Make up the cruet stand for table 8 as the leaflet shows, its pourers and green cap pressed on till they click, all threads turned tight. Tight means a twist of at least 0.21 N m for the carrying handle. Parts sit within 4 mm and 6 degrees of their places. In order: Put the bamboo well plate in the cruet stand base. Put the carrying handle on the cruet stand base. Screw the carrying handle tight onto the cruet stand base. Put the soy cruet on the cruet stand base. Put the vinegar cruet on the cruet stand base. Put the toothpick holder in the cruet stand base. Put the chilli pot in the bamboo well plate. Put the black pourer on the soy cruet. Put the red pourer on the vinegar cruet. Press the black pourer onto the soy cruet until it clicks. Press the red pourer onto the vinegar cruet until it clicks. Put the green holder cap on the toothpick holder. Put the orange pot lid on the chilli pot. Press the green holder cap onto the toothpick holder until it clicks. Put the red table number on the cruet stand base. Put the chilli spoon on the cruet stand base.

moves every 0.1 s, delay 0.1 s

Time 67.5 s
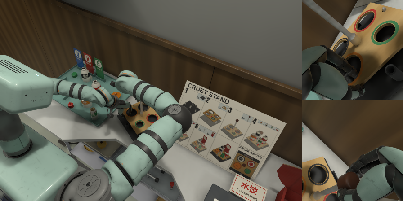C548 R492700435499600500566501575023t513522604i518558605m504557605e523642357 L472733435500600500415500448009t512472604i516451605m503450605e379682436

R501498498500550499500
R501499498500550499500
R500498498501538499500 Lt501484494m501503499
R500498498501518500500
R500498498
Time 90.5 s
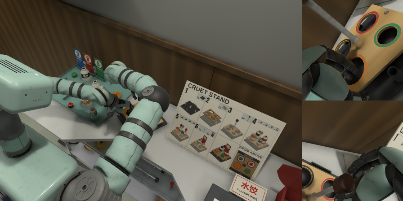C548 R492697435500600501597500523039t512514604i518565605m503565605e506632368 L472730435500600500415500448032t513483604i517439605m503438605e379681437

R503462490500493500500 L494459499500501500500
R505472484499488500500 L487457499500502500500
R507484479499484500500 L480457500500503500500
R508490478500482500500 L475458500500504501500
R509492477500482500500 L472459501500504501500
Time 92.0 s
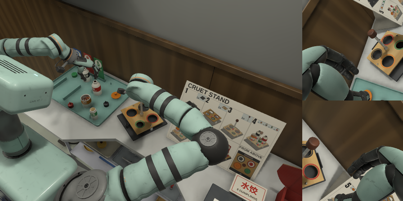C548 R504676404500600501543499590039t512514604i518565605m503565605e540627325 L438671437500600501407501464032t513483604i517439605m503438605e344641437

R508492478499482501500 L500498499
R508491478500482500500
R508491478500483500500
R507492479499484500500
R505494484499487500500
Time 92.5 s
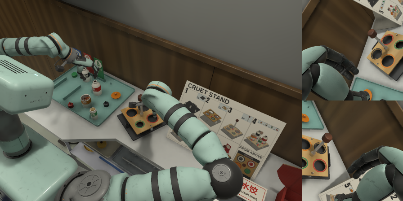C548 R509671391500600500507500600039t512514604i518565605m503565605e544629303 L438671437500600500407500464032t513483604i517439605m503438605e343641436

R503495489500490500500
R502497494
hold
hold
hold
hold
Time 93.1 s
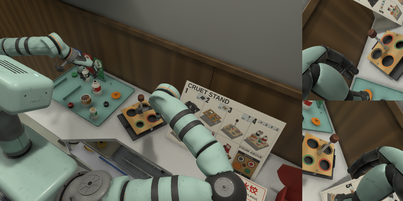C548 R510670389500600500498500600039t512514604i518565605m503565605e544630299 L438671437500600500407500464032t513483604i517439605m503438605e343641436

L499499499
R498499499 L499499500
hold
hold
L499499499
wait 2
B500506500
B500516500
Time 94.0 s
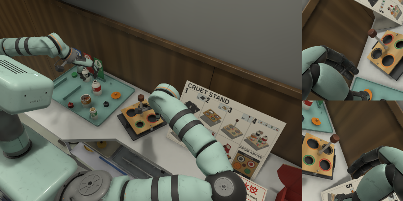C548 R510671389500600500498500600039t512514604i518565605m503565605e543630299 L438671437500600500407500464032t513483604i517439605m503438605e342641437

B500528500
B500538500
B500547501
B500555501
B500560500
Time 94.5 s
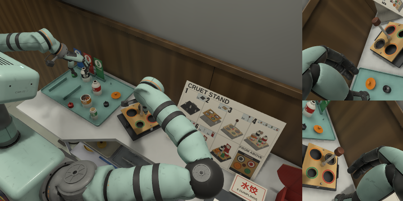C548 R493671400500600500498500600039t512514604i518565605m503565605e525630312 L421671448500600500407500463032t513483604i517439605m503438605e323641449

B500564500
B500565501
B500564501
B500561501
B500556501
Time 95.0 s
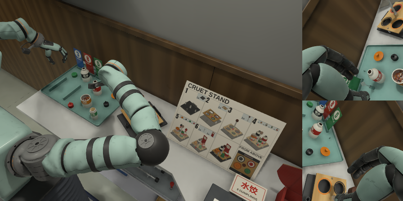C548 R467671417500600500498500600039t512514604i518565605m503565605e501630328 L394671466500600500407500463032t513483604i517439605m503438605e300641465

B500549500
B500541500
B500531500
B500519500
B500508500
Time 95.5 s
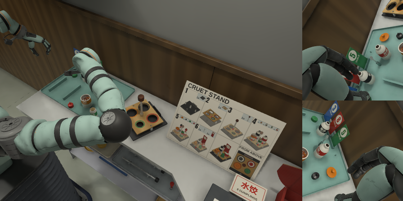C548 R445670432501600500498500600039t512514604i518565605m503565605e480630342 L372671480500600500407500463032t513483604i517439605m503438605e279641479

hold
hold
hold
hold
hold
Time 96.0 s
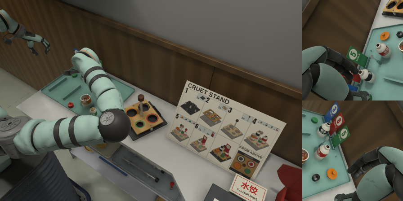C548 R445671432500600500498500600039t512514604i518565605m503565605e478630343 L372671480500600500407500463032t513483604i517439605m503438605e277641480

hold
hold
hold
R497504507500501500500t500498500i500503500m500502500 L508505505500503500500t500502500i500498500m501498500
R493510518500502500500t500492500i500508500m500508500 L515512513500507500500t500508500i500492500m501492500
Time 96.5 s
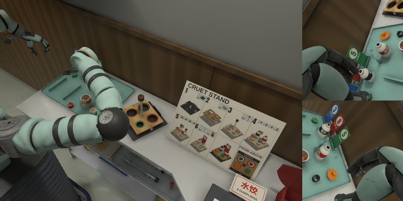C548 R444671433500600500498500600039t512514604i518565605m503565605e478630343 L371671481500600500407500463032t513483604i517439605m503438605e277641480

R491516529500503500500t500487500i500513500m500513500 L523520521500510500500t500513500i500487500m500487500
R488520536500503500500t501488500i500512500m500512500 L529525525500512500500t500516500i500484500m500485500
R487522538501503500500 L531527526500514500500
R487522538501504500500 L532526527501514499500
R486522538501504500500t500498500 L532526526501514499500
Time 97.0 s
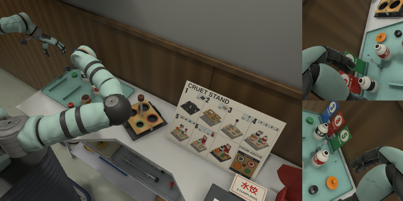C548 R439680449500600499503501600066t513501605i518579605m503579605e478635362 L385683493499600499402499483064t512499604i517422606m503422606e290653485

R486523538501504500500 L532526526501514499500m500499500
R486523539501504499500 L532527527501514499500
R487523540501504499500 L531528526501513500500
R487523539501504500500 L524531519501510500500
R488524536501504500500 L515533511501506499500
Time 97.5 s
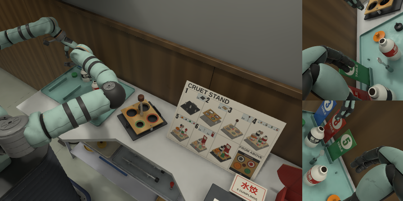C548 R431694471500600499511501599069t513499604i518580605m503580605e470644385 L402699508499600499400500509069t512501604i517420605m504420605e313665485

R490528526 L506529504502503499500
R493530514 L501522500
R497527505502501500500 L499511499
R500521500
R501511499
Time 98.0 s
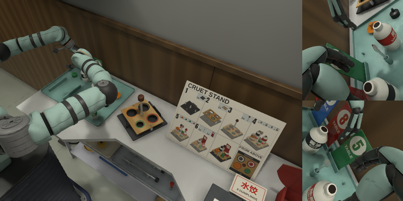C548 R427709484500600500515500599069t513499604i518580605m503580605e462655396 L406713511500600500401500515069t512501604i517420605m504420605e320672482

R500503499500500500500
hold
hold
L500498498
L500498498
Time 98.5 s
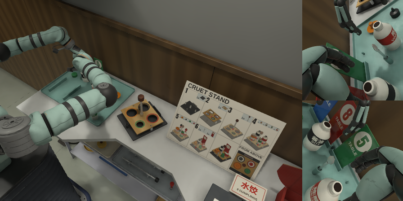C548 R427713484500600500515500599069t513499604i518580605m503580605e461657397 L406713511500600500401500515069t512501604i517420605m504420605e320672482

L500498498
R501497499 L500498498
hold
hold
hold
R498505498 L499507498
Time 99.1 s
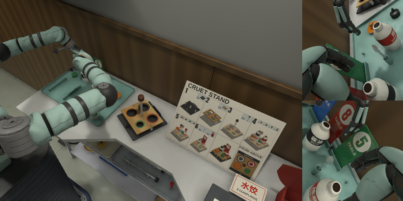C548 R427712484500600500515500599069t513499604i518580605m503580605e461657397 L407713511500600500401500515069t512501604i517420605m504420605e320672482

R497512498 L498517498
R498517499 L498525499
R499521499 L499528499500499500500
R500522499 L500525498
R500521498e496511502 L499518499500500500500
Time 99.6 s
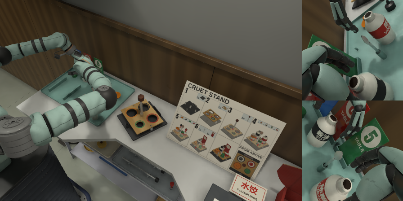C548 R427720484500600500515500599069t513499604i518580605m503580605e460662397 L406723511500600500401500515069t512501604i517420605m504420605e320677480

R499517498 L499508498
R499511499
R500505499 L500498499
hold
hold
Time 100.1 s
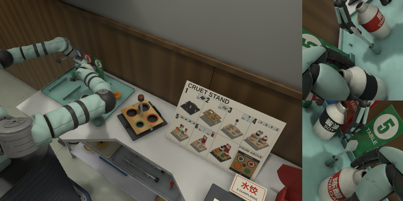C548 R427729484500600500515500599069t513499604i518580605m503580605e459666397 L406729511500600500401500515069t512501604i517420605m504420605e321680479

hold
Rt500506500i500494500m500494500 Lt500493500i500505500m500505500
Rt500511500i500489500m500489500 Lt500488500i500511500m500511500
Rt500512500i500488500m500488500 Lt500487500i500511500m500512500
Rt500511500i500489500m500489500 Lt500489500i500511500m500511500
Rt500503500i500498500m500499500 Lt500497500i500501500m500501500
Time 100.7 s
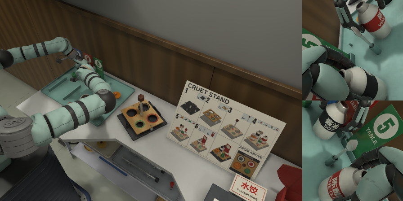C548 R427729484500600500515500599045t513510605i518567605m503567605e459666397 L406729511500600500401500515044t513489604i517432606m504432606e321680479

Rt500509499i500495499m500498499 Lt501491499i500504499m500501499
Rt501518498i500490499m500496499 Lt501483498i500509499m500504499
Rt501521496i500487498m500494498 Lt501480496i500512498m500506498
R499493499m500494499 L499492499
R499483499t502522495i499484497m500490498 L499481499t501479495i499515497m500510498
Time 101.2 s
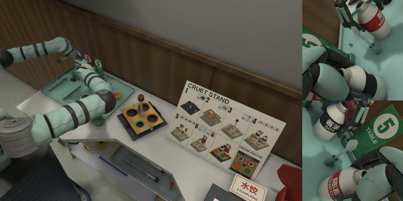C548 R427729484500600500515500599042t513513605i518567605m503567605e459666397 L406729511500600500401500515042t513486604i518432605m503432605e321680479

R500471496 L497469496500499500500
R501462490500499500500 L493460492500497500500i499515498
R504459482500498500500 L486456487500494500500
R508463473500497500500 L477458480500491500500
R510466466500497500500 L472461476500489500500
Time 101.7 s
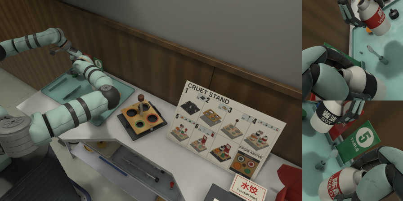C548 R428712479500600500513500599041t513512605i517566605m503566605e464657394 L402711507500600500400500508041t512487604i517433605m503433605e314673483

R511467464500497500500 L472463475499489500500
R511467464499497500500 L472463475499488500500
R511467464499496500500 L472462475499488500500
R511467463499496500500 L471462475499488500500
R511467463500497500500 L471463475500488501500
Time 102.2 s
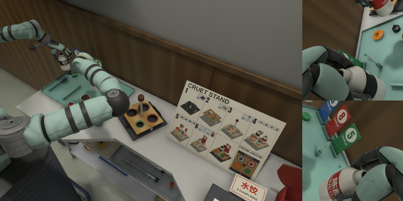C548 R435695460500600501507499600041t513512605i517566605m503566605e475646377 L386691494501600500401501485041t512487604i517433605m503433605e293661485

R511467463500497500500 L472463476500489501500
R511467464499496501500 L473464477499489500500
R511467465499496501500 L477468480499490500500
R511469466499497500500 L482476485499493501500
R509474471499497500500 L489485491499496501500
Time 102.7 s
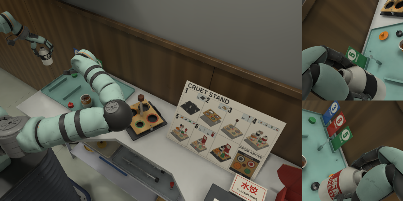C548 R441676438500600501500499600041t513512605i517566605m503566605e479633350 L372672482500600500406500465041t512487604i517433605m503433605e277643480

R507480478 L495492496500498500500
R504487487500499500500
R501493494
hold
hold
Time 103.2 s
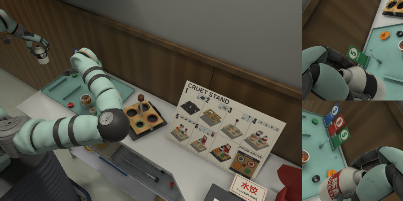C548 R443671432500600501498499600041t513512605i517566605m503566605e478630343 L371671481500600500407500463041t512487604i517433605m503433605e276641479

hold
hold
R500498499t500522495
hold
L499498500
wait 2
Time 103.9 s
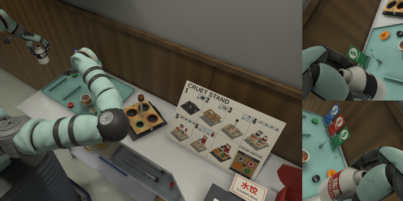C548 R444671432500600500498500600041t512512604i517566605m503566605e478630343 L371671481500600500407500463041t512487604i517433605m503433605e276641479

hold
B500497500
B500489500
B500478500
B500466500
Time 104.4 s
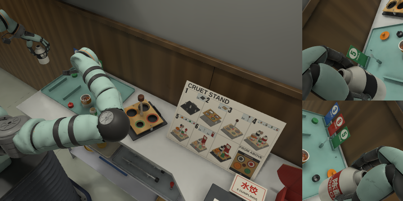C548 R444670432500600500498500600041t512512604i517566605m503566605e480630341 L371671481501600500407500463041t512487604i517433605m503433605e278641478

B500455500
B500447500
B500441500
B500438500
B499436500
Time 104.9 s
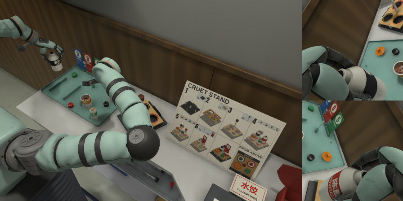C548 R467671417500600501498499600041t512512604i517566605m503566605e501630327 L394671466500600500407500463041t512487604i517433605m503433605e300641464

B499438500
L499498498 B500441500
B500446499
B500453499
B500463500
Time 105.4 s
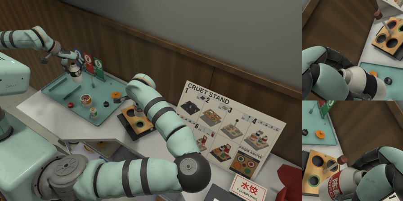C548 R497671397500600501498499600041t512512604i517566605m503566605e533630306 L424671445500600500407500463041t512487604i517433605m503433605e331641443

B500474500
Rt502523495 B500485500
hold
hold
hold
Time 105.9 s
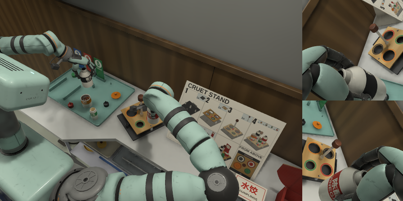C548 R505671391500600501498499600041t512512604i517566605m503566605e539630302 L432671440500600500407500463041t512487604i517433605m503433605e337641439

hold
R502499497500500500500
Lt500478495m502508499
hold
hold
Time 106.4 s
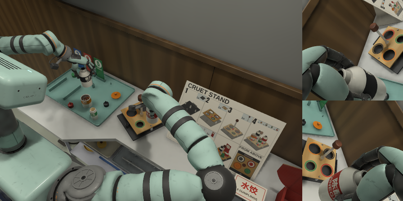C548 R505671392500600500498500600041t512512604i517566605m503566605e539630302 L432671440500600500407500463041t512487604i517433605m503433605e337641439

R498497500t503523495
hold
L504500499
R500499498t501523495m501492499 L513505500
L523510502500501500500t503478495m500509498
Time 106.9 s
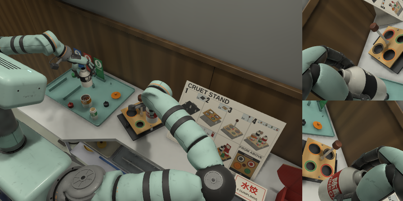C548 R505671392500600500498500600041t513512604i517566605m503566605e539630302 L432671441500600500407500463041t511487604i518433605m504433606e338642439

L532515504500502500500
L538519504
L541520504501502500500
L541520504501502499500
L541521504501502499500
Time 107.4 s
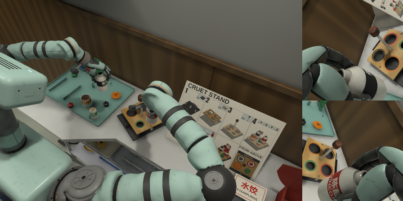C548 R505671392500600500498500600041t513512604i518566605m503566606e539630302 L450681443499600500406499466041t512487604i518433605m504433606e356650445

L541521504
L542521504501502499500
L542520504500502499500
L541521504500502499500
L541521504501502499500
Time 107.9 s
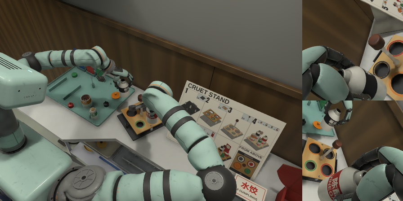C548 R505671392500600500498500600041t513512604i518566605m503566606e539630302 L474694446499600500405499469041t512487604i518433605m504433606e379660445

L540521505
L534523504501501499500t503478495
L522528502
L511529501
L503524500
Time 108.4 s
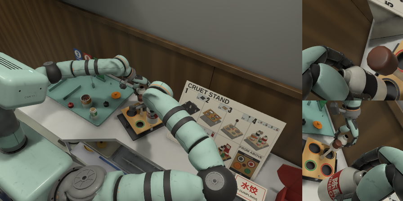C548 R505671392500600500498500600041t513512604i518566605m503566606e539630302 L493708449499600500404499472041t513487604i518433605m504433606e397668438

L498516500
hold
hold
L499498499
hold
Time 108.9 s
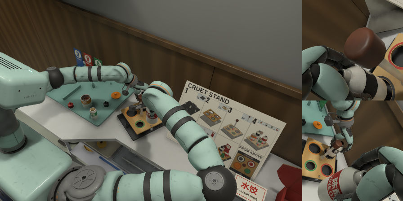C548 R505671392500600500498500600041t513512604i518566605m503566606e539630302 L494716449500600501404500472041t513487604i518433605m504433606e398672437

L499499499500501500500
L498502499
L498504498
L498504499
L499503499
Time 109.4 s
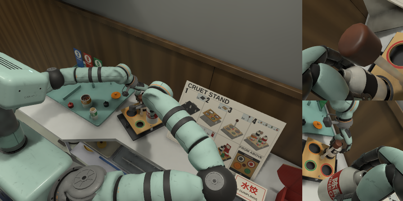C548 R505671392500600500498500600041t513512604i518566605m503566606e539630302 L494718449500600501404500473041t513487604i518433605m504433606e398673436

L499503499
L498504499
L498506500
L498508500
L498508499
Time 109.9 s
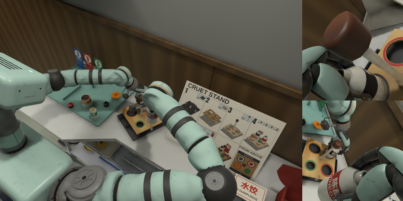C548 R505671392500600500498500600041t513512604i518566605m503566606e539630302 L495721449500600501404500473041t513487604i518433605m504433606e398675435

L499508499
L499508499
L498506499
L498502499
hold
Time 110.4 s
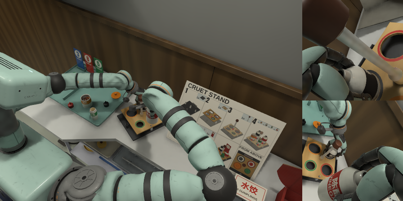C548 R505671392500600500498500600041t513512604i518566605m503566606e539630302 L495727449500600501404500473041t513487604i518433605m504433606e399678434

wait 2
L499500500t501487498i499508499m500505499
Lt500499500i500501500m500501500
Lt500501500i500499500m500499500
Lt500501500i500498500m500498500
Lt500501500i500498500m500497500
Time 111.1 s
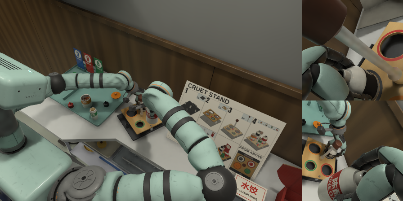C548 R505671391500600500498500600041t513512604i518566605m503566606e539630302 L495727449500600501404500473044t513489604i518432605m504432605e399678434

Lt500502500i500497500m500497500
Lt500509500i500493500m500493500
Lt500510500i500491500m500492500
Li500494500
Lt500503500
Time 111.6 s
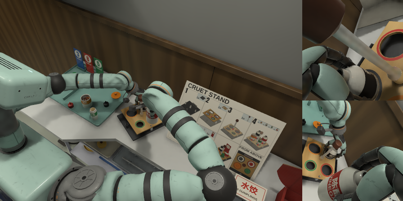C548 R505671392500600500498500600041t513512604i518566605m503566606e539630302 L495727449500600501404500473059t513496605i518425605m504425606e399678434

hold
hold
R498501503500501500500 L498492499
R498507511500502500500 L498481499
R499515521500504500500 L497470500
R499523529500506500500 L496461500
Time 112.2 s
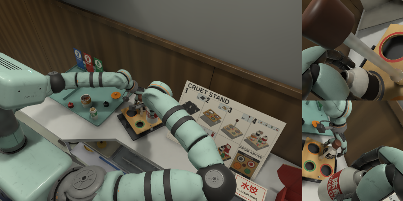C548 R505673394500600500499500600041t513512604i518566605m503566606e539631305 L494724449500600501404500473065t513499605i518422605m504422605e398676435

R499528534500507500500 L489457499
R499530537500507500500 L477459496500499500500
R498530537500507500500 L466463494
R498529537500507500500 L458467494499499500500
R498530536501508500500 L454470493499498500500
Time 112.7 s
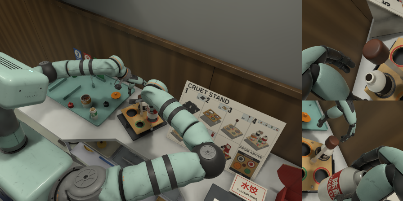C548 R505689413499600499511501599041t513512604i518566605m503566606e539640324 L486703448500600501404501471065t513499605i518422605m504422605e389667441

R499531536501508499500 L453472493
R500532531500506499500 L453473493499498501500
R499533521501504500500 L454472493499498501500
R499531510 L454472492499498501500
R500526502501501500500 L454472492
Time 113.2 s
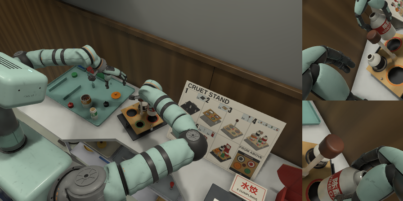C548 R505707430499600498523502597041t513512604i518566605m503566606e533652341 L461688444501600501405501468065t513499605i518422605m504422605e366657446

R500517499 L454472492499499501500
R500506499 L455473493499498500500
R499500499 L461476494
L470481495499499501500
L481488496
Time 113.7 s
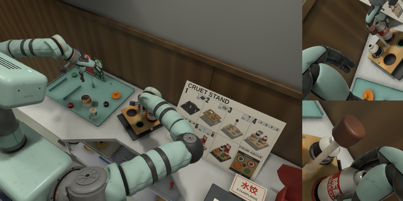C548 R505716431499600499524501597041t513512604i518566605m503566606e532658342 L435673441501600500406501465065t513499605i518422605m504422605e340643440

L492494498
hold
hold
hold
R499500499500500498500
